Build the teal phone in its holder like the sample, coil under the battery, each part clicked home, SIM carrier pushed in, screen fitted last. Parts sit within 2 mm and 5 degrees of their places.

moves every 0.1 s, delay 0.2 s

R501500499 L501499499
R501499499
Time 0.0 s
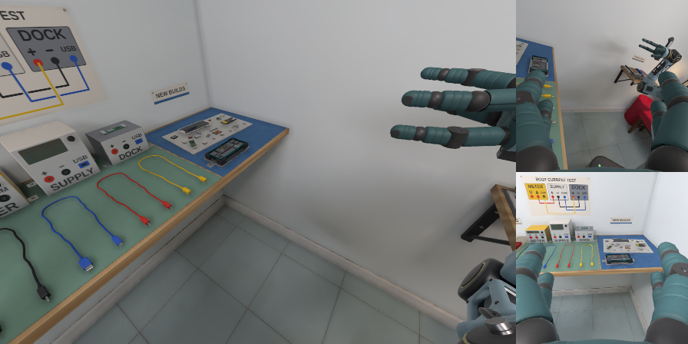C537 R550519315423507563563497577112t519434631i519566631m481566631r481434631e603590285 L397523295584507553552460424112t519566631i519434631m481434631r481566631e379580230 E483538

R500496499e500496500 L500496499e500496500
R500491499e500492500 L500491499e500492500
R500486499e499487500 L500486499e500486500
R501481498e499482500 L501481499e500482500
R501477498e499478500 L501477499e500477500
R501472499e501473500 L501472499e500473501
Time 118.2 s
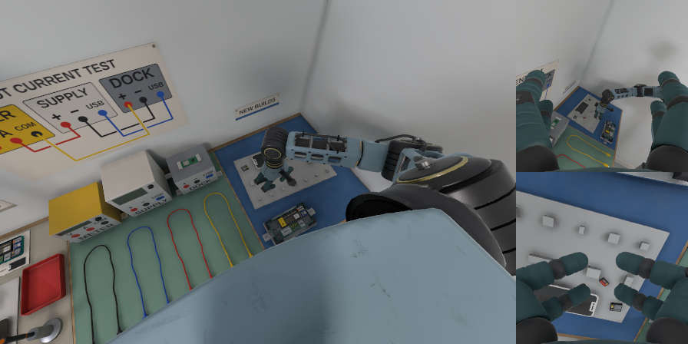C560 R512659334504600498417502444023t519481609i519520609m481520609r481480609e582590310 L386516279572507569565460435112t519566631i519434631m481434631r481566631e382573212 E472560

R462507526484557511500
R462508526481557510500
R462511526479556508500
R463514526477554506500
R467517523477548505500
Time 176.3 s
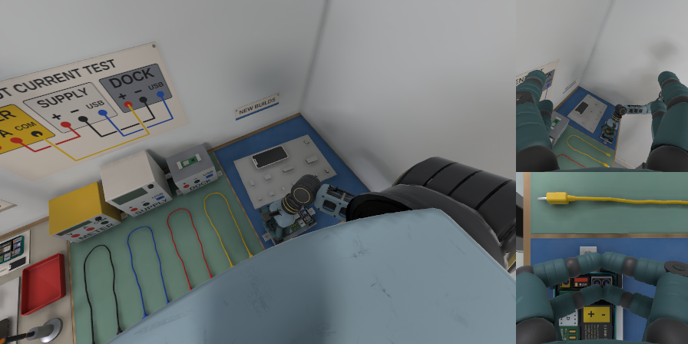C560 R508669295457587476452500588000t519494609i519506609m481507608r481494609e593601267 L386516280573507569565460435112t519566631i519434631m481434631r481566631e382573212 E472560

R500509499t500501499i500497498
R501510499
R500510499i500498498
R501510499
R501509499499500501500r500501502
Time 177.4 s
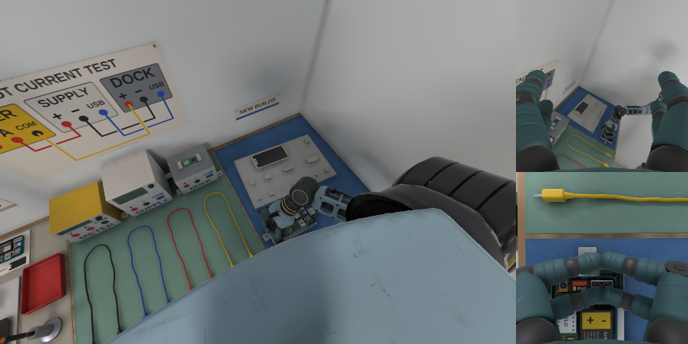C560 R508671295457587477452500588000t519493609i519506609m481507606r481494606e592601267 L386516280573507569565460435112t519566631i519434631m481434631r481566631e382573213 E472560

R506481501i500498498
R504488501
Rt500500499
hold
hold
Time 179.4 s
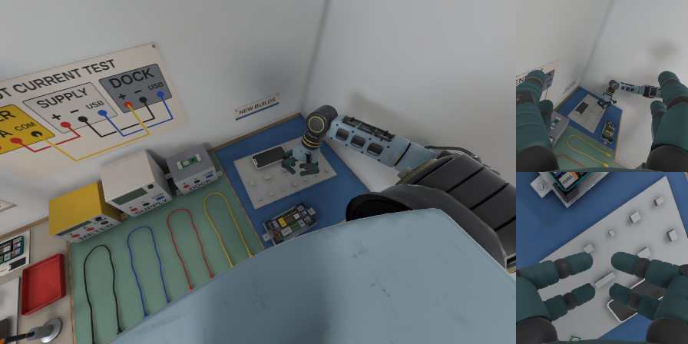C560 R533652339482597481402485514015t519485609i519516609m481515609r481485609e596586299 L386516280572507569565460435112t519566631i519434631m481434631r481566631e382573212 E472560

R538498568505456493500
R537499567504457493500
R532502560502461493500
R527504551502467493500
R520506538501475494500
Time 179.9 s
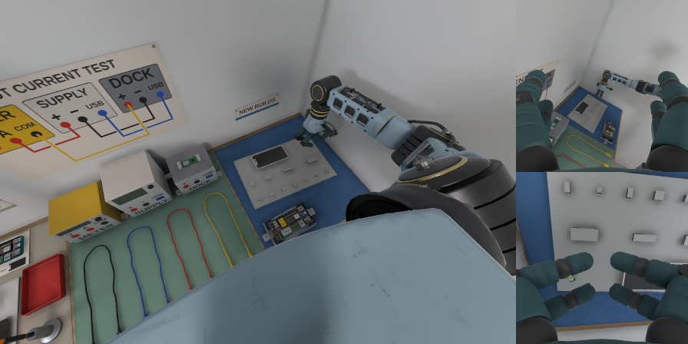C560 R551650372502599486415494447014t519485609i519515609m481515609r481485609e585584313 L386516279572507569565460435112t519566631i519434631m481434631r481566631e381573212 E472560

R515507526501482495500
R509506514501489497500
hold
R501502501
hold
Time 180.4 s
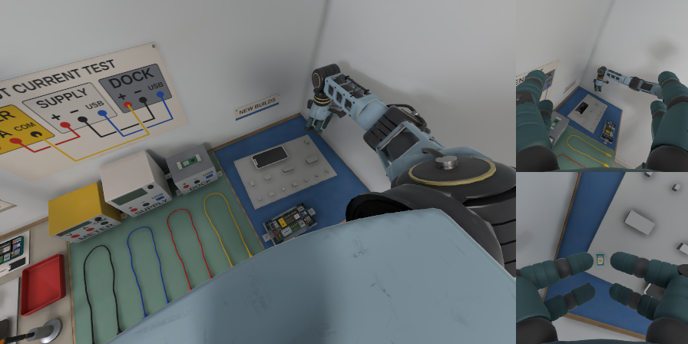C560 R560652388513599488439499421014t519485609i519515609m481515609r481485609e572581322 L386516279572507569565460435112t519566631i519434631m481434631r481566631e382573212 E472560

hold
hold
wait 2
R500499498
hold
hold
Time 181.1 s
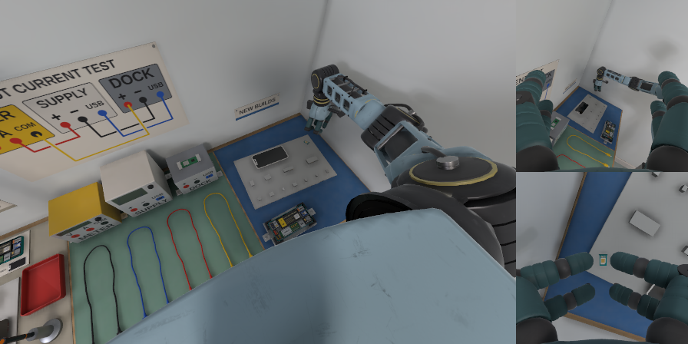C560 R560653389514598490440500420014t519485609i519515609m481515609r481485609e572581322 L386516279573507569565460435112t519566631i519434631m481434631r481566631e382573212 E472560

R500500499
hold
hold
hold
R501501498 L501502499
R501507498e499509501 L501508498e500508501
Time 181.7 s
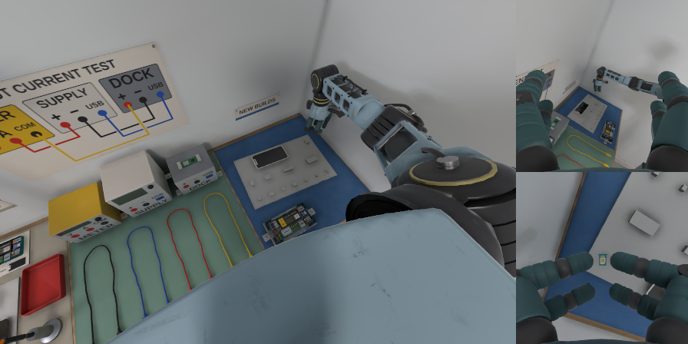C560 R559653389514598490440500420014t519485609i519515609m481515609r481485609e571581322 L386516279573507569565460435112t519566631i519434631m481434631r481566631e382573212 E472560

R501516498e498518501 L501517498e500517501
R500526499e497525501 L501525499e500525500
R500532499e495528502 L501531499e501530500
R500531499e496528501 L501531499e501530500
R500527499e497527501 L501528498e500528501
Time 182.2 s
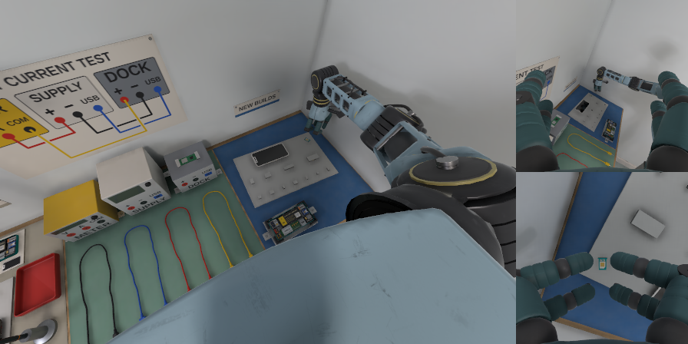C560 R559654389514598490440500420014t519485609i519515609m481515609r481485609e571580322 L386517279572507569565460435112t519566631i519434631m481434631r481566631e382572212 E472560

R501525499e498527501 L501526498e500526501
R501524499e499526501 L501524498e499524501
R501519499e501524501 L501519499e498521502
hold
hold
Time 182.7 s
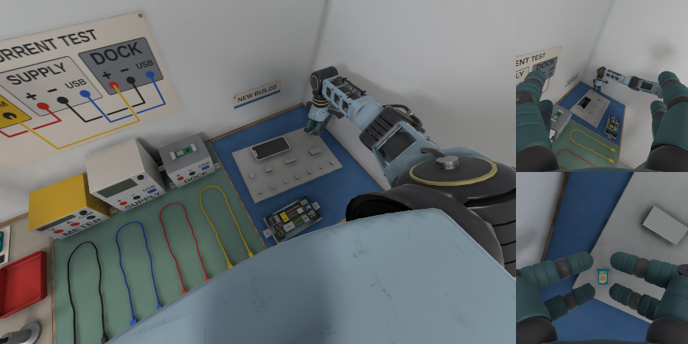C560 R559654389514598490440500420014t519485609i519515609m481515609r481485609e571581322 L386517279573507569565460435112t519566631i519434631m481434631r481566631e382573212 E472560

hold
hold
R500505497500501500500
R500510497500502500500
R500513497
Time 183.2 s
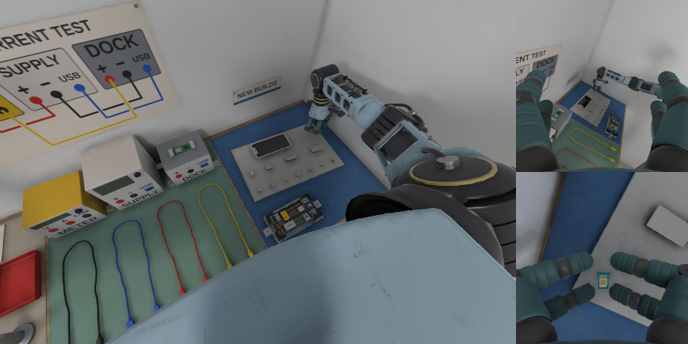C560 R559653389514598490440500420014t519485609i519515609m481515609r481485609e572581322 L386516279572507569565460435112t519566631i519434631m481434631r481566631e381573212 E472560

R500513498
R500510498
R500508499
hold
hold
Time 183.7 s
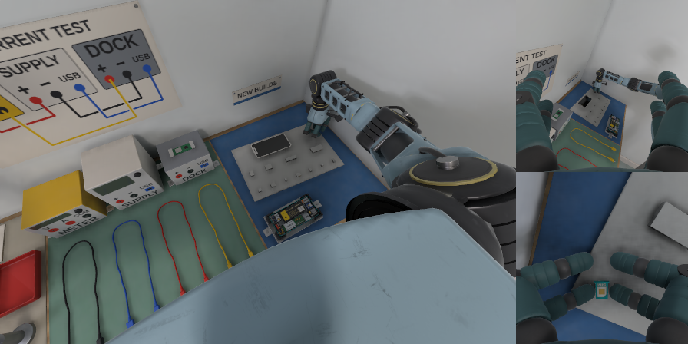C560 R559658388514598489439500421014t519485609i519515609m481515609r481485609e569583322 L386516279573507569565460435112t519566631i519434631m481434631r481566631e382573212 E472560

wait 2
Rt500505500i500495500m500495500r500505500
L501500499
Rt500505500i500495500m500495500r500505500
Rt500505500i500495500m500495500r500505500
Rt500505500i500495500m500500499r500500499
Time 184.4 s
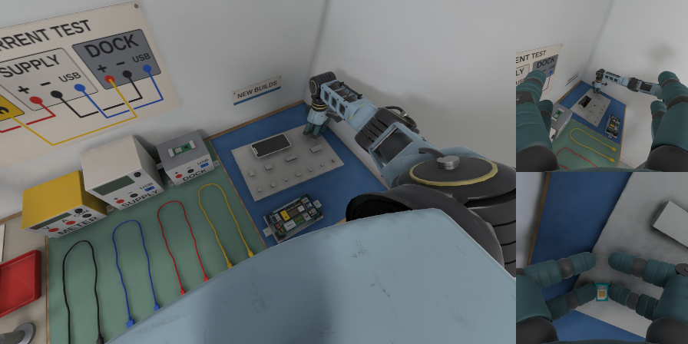C560 R559659388514598489439500421008t519488609i519512609m481512609r481488609e569583322 L386516279573507569565460435112t519566631i519434631m481434631r481566631e382573212 E472560

Rt500505500i500495500m500500499r500500499
R501499498t500500499i500499499m500497498r500503498
R501496499t500501498i500497497m500494497r500506497
R501492499t500499498i500499497m500496498r500504498
R501489499t500501498i500498497m500495497r500505497
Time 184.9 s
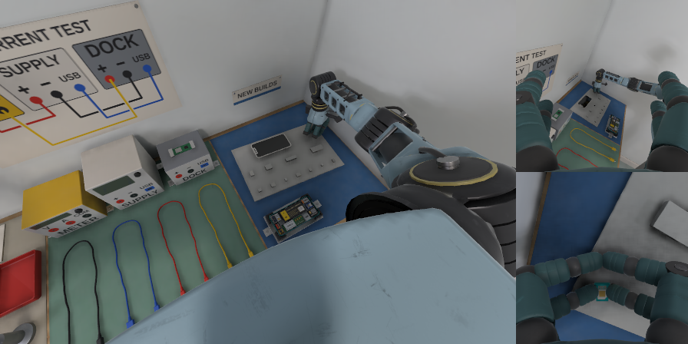C560 R559659388514598489439500421000t519494610i519507610m481512609r481489609e569583322 L386516279573507569565460435112t519566631i519434631m481434631r481566631e382573212 E472560

R501487498t500500499i500500499m500496498r500504498
R500488498t500501500
R500490498t500500501
hold
Rt500502499i500497498m500494496r500507496
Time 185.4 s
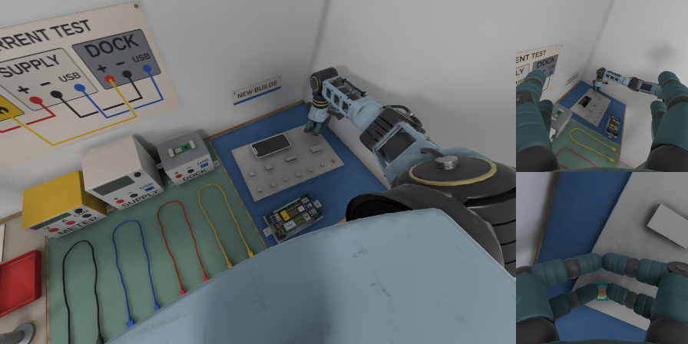C560 R559655388514598489439500421000t519493608i519507608m481511610r481489610e571582322 L386516279573507569565460435112t519566631i519434631m481434631r481566631e382573212 E472560

Rt500504497i500494496m500491493r500509493
hold
Rt500500499i500499500m500495497r500505497
R500499499t500499501i500500501m500496498r500504498
R500495499e498496501 L501496499e500495501
R500488499e498489501 L500488499e500488501
R501479499i500500499e498480501 L500479499e499479501
